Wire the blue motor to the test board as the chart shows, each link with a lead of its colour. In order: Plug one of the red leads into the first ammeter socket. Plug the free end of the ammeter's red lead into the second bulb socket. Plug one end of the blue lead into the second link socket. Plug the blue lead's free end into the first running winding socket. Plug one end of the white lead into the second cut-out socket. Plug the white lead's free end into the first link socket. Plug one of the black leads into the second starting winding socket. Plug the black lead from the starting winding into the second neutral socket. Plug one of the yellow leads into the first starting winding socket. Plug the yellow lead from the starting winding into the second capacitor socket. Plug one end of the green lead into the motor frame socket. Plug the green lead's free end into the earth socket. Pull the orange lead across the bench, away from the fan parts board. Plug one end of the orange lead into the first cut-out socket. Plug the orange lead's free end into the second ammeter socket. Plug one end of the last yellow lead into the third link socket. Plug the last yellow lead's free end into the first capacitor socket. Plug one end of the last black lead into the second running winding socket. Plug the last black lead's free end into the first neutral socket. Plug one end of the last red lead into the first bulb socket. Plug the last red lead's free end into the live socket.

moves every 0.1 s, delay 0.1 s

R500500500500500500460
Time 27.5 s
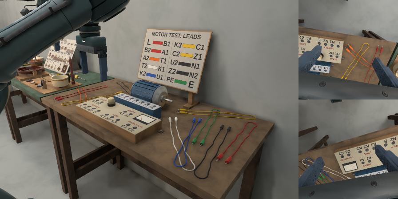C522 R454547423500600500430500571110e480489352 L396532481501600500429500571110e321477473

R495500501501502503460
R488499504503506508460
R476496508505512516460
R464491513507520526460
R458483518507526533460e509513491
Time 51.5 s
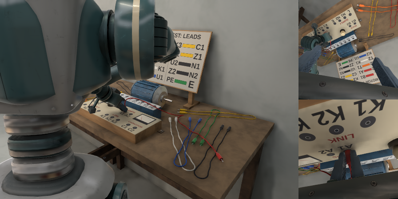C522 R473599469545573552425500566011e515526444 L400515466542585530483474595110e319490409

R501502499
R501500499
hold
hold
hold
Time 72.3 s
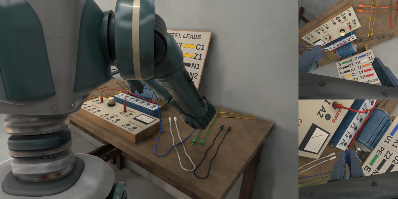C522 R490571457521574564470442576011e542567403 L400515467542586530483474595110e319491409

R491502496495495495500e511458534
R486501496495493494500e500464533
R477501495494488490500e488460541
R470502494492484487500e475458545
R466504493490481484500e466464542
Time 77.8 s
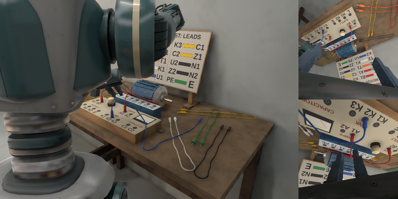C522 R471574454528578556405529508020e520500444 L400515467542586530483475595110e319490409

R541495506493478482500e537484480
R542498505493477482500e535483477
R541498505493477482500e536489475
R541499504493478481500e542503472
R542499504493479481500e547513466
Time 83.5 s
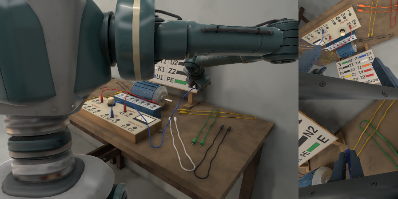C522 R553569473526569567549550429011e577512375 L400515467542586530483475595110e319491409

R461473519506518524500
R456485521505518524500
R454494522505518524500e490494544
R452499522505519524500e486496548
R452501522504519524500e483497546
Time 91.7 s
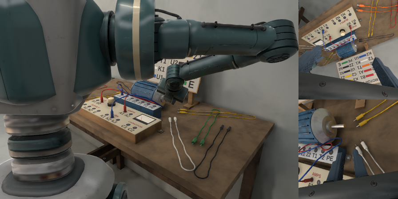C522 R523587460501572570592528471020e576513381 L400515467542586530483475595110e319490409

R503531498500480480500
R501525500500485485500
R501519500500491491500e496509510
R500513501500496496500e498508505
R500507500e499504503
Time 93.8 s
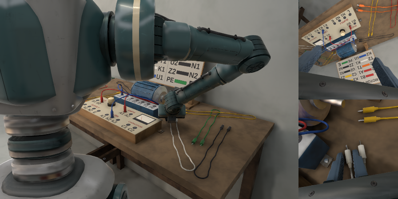C522 R525611469503571571600500497020e571524398 L400515467542586530483475595110e319490409

hold
hold
R501502500
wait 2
R501500500
R501496500
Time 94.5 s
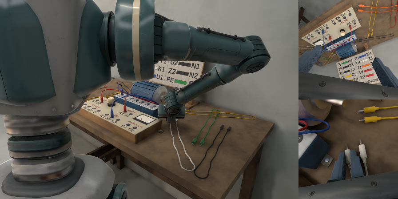C522 R524611469502570571600500497011e571524398 L400515467542586530483475595110e319490409

R501489500499503502500
R501483500500507507500
R501479500501512513500
R501478500501517518500
R501478500501521522500
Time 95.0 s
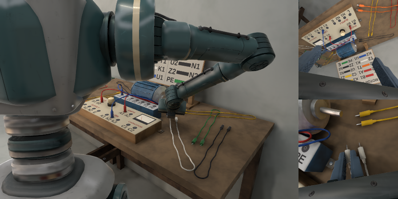C522 R525605469502571570599510487011e572521395 L400515467542586530483475595110e319490409

R500478500501522523500
R500479500501521523500
R500479501501521522500
R499479501501522522500
R498478501501522522500
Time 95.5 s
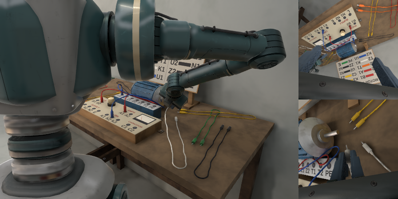C522 R525593469501571570573547451011e575518388 L400515467542586530483475595110e319490409

R497479501501521523500
R497480502501521523500
R495480503500521523500
R494480503500521523500
R492481503500521522500
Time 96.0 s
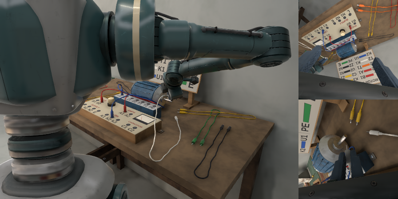C522 R523582470500571571523569431011e576517384 L400515467542586530483475595110e319490409

R490483505500522522500e499497508
R487485507500522523500e499497511
R485488508500521523500
R482493509500521523500
R481498510500521523500
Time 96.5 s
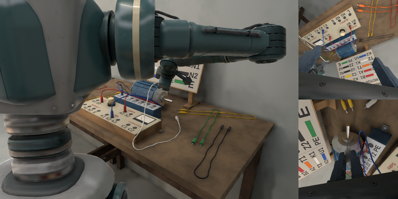C522 R517573473498571571465566433011e575516388 L400515467542586530483475595110e319490409

R480502511500521523500
R481505511500522522500
R482508510500522523500
R483511510500521523500
R485515509499521523500
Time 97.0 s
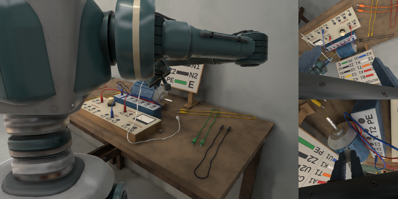C522 R507574479497570571419540457011e570521400 L400515467542586530483475595110e319490409

R487518508499521523500e491514513
R490520507500519521500e492513510
R493520505500515516500e494513506
R496518503500509510500
R498516502500504504500
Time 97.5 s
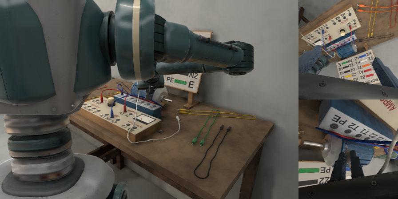C522 R500584483496570571401504490011e566529406 L400515467542586530483475595110e319490409

R499512502
R499508501
R500504500
hold
hold
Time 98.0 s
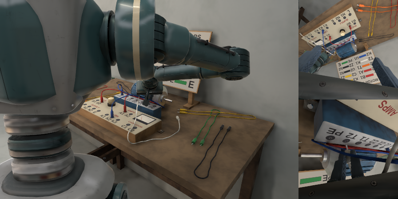C522 R499590484496570571400501494011e564532407 L400515467542586530483475595110e319490409

hold
hold
R500503500500500501500
R499506500
R499506500500500501500
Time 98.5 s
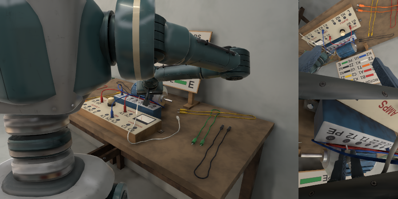C522 R500591484496570571400500494011e564533407 L400515467542586530483475595110e319490409

R499504500
R500504500
R500506500
R500508499
R500512500
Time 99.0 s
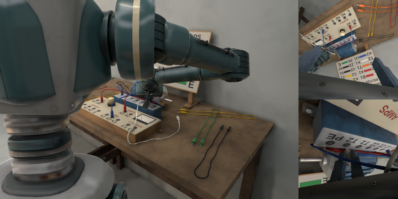C522 R499592483495570572400499494011e564534407 L400515467542586530483474595110e319490409

R500514501
R500512500
R501514500
R501516500
R500513500
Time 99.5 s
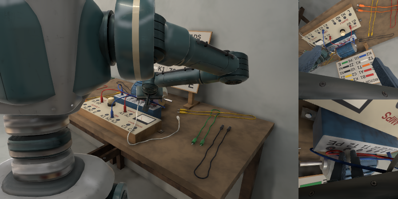C522 R499596483495569573400499494011e563536406 L400515466542585530483474595110e319490409

R500512500
R500508500
R500505500
R500502500
R500501500
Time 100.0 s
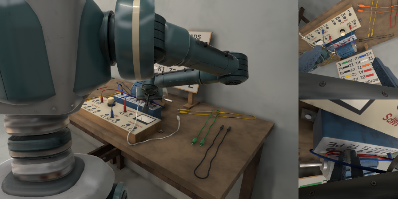C522 R499596483495569572400499494011e563536406 L400515467542586530483475595110e319490409

hold
hold
R500501500499500500510
R500501500499500500509
hold
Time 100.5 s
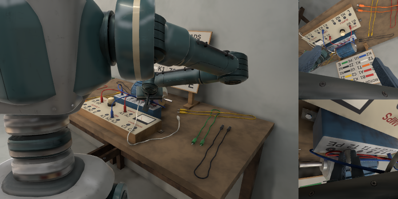C522 R499596483495570571400499494016e563535407 L400515467542586530483475595110e319490409

hold
R501499499
R501497497
R501492493
R500487489
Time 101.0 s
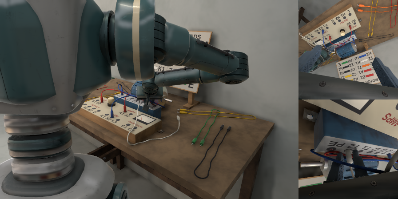C522 R499595483495570571400499494020e564535406 L400515467542586530483475595110e319490409

R501483487500498498500
R501481488501494493500
R502480489502488488500
R502479491502483483500e506483496
R503478494502481479500e506481498
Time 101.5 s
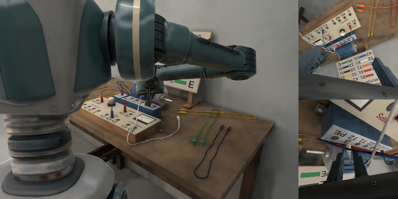C522 R500586477495570572402509484020e567530402 L400515467542586530483475595110e319490409

R504477497502480478500
R509480496503480478500
R515484495503480478500
R520488493502480478500
R522492492502480478500
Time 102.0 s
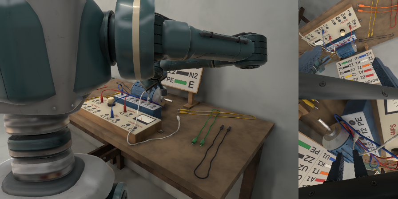C522 R504575474496568574425547453020e571521398 L400515467542586530483475595110e319490409

R522495492503481478500
R522496492503481478500
R522497492502481477500
R522498492502481477500
R522500493503481478500
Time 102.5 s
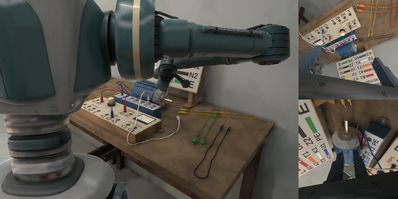C522 R517572470496566575471571436020e576515383 L400515467542586530483475595110e319490409

R522502492503481477500
R521505492502481477500
R519508493502481477500
R517512495502481477500
R515515496503482476500
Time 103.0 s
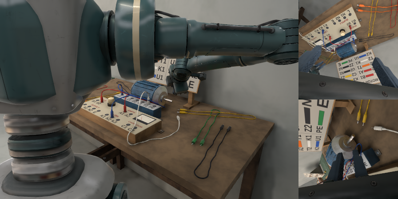C522 R529574465495563577532574441020e577512369 L400515467542586530483475595110e319490409

R513518496503482476500
R510520497502482477500
R508520499502482477500
R505521499502482476500
R503522500502483476500
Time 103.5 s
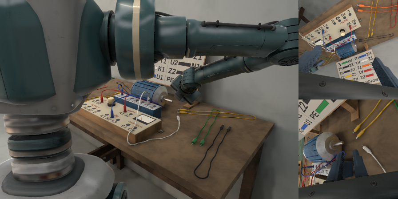C522 R534583464496561579574555461020e577512369 L400515467542586530483475595110e319490409

R503523500503483477500
R502523500503483477500
R500522501502483476500
R499520501502485479500
R499517501501488484500
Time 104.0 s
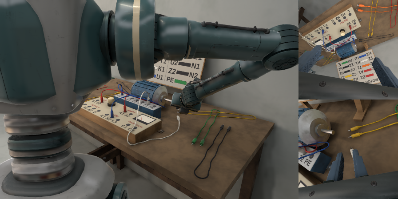C522 R536595464496559581598517493020e577516375 L400515467542586530483475595110e319490409

R500512501501493490500
R500508500500497495500
R500504500
hold
R500500500
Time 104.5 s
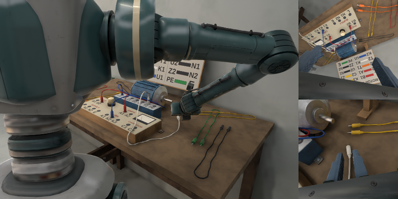C522 R535601464496558581600499505020e576519379 L400515467542586530483475595110e319490409

hold
hold
R500501509e499500510
R500504519501501501500
R500510523
R500518520500501500500
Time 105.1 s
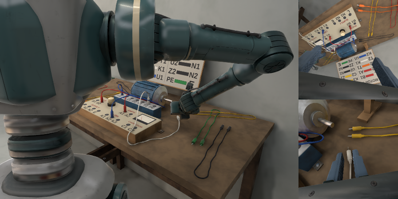C522 R535603470496558582600500504020e575520383 L400515467542586530483475595110e319490409

R500518512
R500515504
R500512500
R500509499
hold
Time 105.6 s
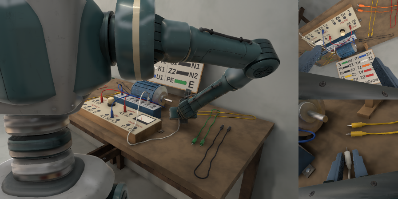C522 R535611474497558582600500504020e573525391 L400515467542586530483475595110e319490409

R501502500
hold
hold
R501502500499500500480
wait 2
R500502500500500500500
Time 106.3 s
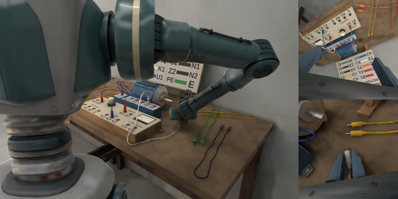C522 R535611474497558582600500504012e573526391 L400515467542586530483475595110e319490409

hold
hold
R500498500
R500489500
R499473501497500498500
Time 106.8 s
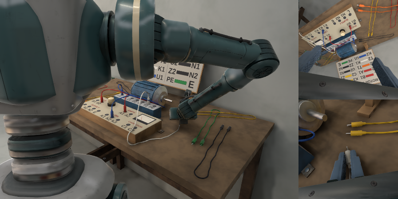C522 R535610474497558582600500504011e573525390 L400515467542586530483475595110e319490409

R497458501493500495500
R494454500489500493500
R490459500486499492500
R488465499483498491500
R481466499481497490500
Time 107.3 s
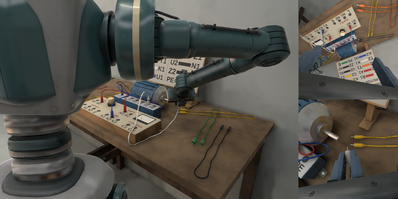C522 R533591474503569572599491505011e575516386 L400515467542586530483475595110e319490409

R471463498478497489500
R461465497475496489500e480475556 Le500500500
R452473497473495489500
R447484497473495490500
R443494497473495491500
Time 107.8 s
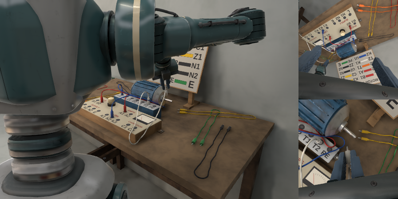C522 R516573473515591540595476519011e567505408 L400515467542586530483474595110e319490409

R443500496473494493500
R442502495473494494500
R442502495473494495500e433502544
R442502495473494496500e431508536
R443506495473495498500e430518528
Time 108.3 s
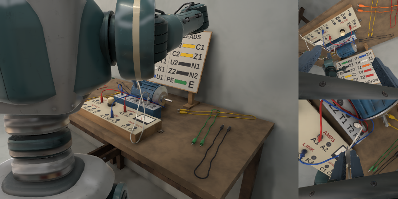C522 R482572470529595489587479544011e526502442 L400515467542586530483475595110e319490409

R444511493473495499500e429526520
R449520492477496500500e433529511
R457530490482497500500
R471536490489498500500
R486535491
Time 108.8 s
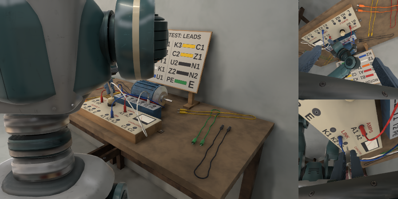C522 R455582465533581452583499556011e493519447 L400515467542586530483475595110e319490409

R496529494
R500519496
R501510498500500500500
R501504500
R500501500
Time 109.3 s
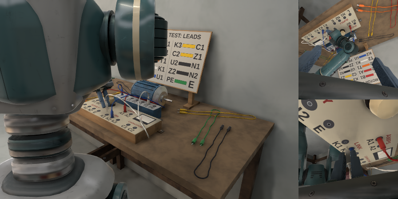C522 R453593462533581451583500556011e492524446 L400515467542586530483475595110e319490409

hold
hold
R499502500
R498504499499500499500
R498505499
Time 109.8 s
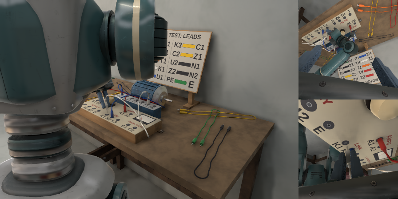C522 R453594462533581451583500556011e492524446 L400515467542586530483475595110e319490409

R499504500
R500503500
R500504500
R500505500
R500506500
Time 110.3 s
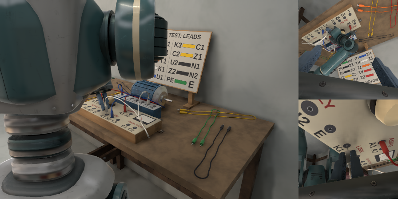C522 R453596462534580450583500556011e490526445 L400515467542586530483475595110e319490409

R500508500
R500509500
R500510499
R500512499
R501514499
